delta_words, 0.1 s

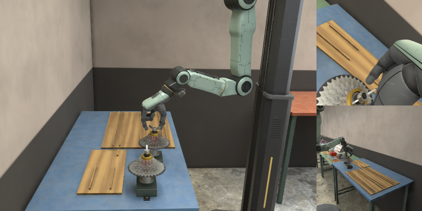R -16 498 1267, -1 100 0, -99 -1 -16, 29, tips 20 19 148, 20 81 150, 8 52 90, -13 49 79. Base. Camera 678, 1 30 95, 100 -2 0

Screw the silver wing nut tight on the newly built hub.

R right 4 down 1 tipaway 0 close 20t501511498i501492498m500500498r500500499 B500500500
